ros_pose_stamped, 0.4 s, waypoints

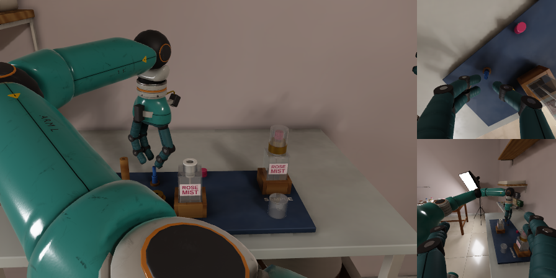R 456 -84 322, -14 99 -7, 99 14 2, 126, tips 0 -75 146, 12 74 147, -12 74 147. L 576 401 83, 2 5 -100, -48 -87 -6, 20, tips 0 19 146, 12 -18 147, -12 -18 147. Base. Camera -45 196 430, 90 12 -42, 14 -99 2
right_pose: {position: {x: 0.4561, y: -0.0839, z: 0.3217}, orientation: {x: -0.473, y: -0.558, z: -0.453, w: 0.511}}
right_gripper: {position: 0.1261}
right_thumb: {thumb_x: 0.0000, thumb_y: -0.0749, thumb_z: 0.1456}
right_index: {index_x: 0.0115, index_y: 0.0736, index_z: 0.1467}
right_middle: {middle_x: -0.0115, middle_y: 0.0736, middle_z: 0.1467}
left_pose: {position: {x: 0.5756, y: 0.4010, z: 0.0830}, orientation: {x: -0.968, y: 0.250, z: -0.003, w: 0.029}}
left_gripper: {position: 0.0199}
left_thumb: {thumb_x: 0.0000, thumb_y: 0.0192, thumb_z: 0.1455}
left_index: {index_x: 0.0115, index_y: -0.0177, index_z: 0.1468}
left_middle: {middle_x: -0.0115, middle_y: -0.0179, middle_z: 0.1467}
base: {forward: 0.0000, left: 0.0000, turn_left: 0.000}

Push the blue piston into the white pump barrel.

right_pose: {position: {x: 0.4561, y: -0.0840, z: 0.3218}, orientation: {x: -0.473, y: -0.558, z: -0.453, w: 0.511}}
left_pose: {position: {x: 0.5812, y: 0.3968, z: 0.0630}, orientation: {x: -0.969, y: 0.247, z: -0.003, w: 0.027}}
left_gripper: {position: 0.0195}
left_thumb: {thumb_x: 0.0000, thumb_y: 0.0184, thumb_z: 0.1447}
left_index: {index_x: 0.0115, index_y: -0.0174, index_z: 0.1461}
left_middle: {middle_x: -0.0115, middle_y: -0.0177, middle_z: 0.1463}
base: {forward: -0.0002, left: -0.0001, turn_left: 0.000}
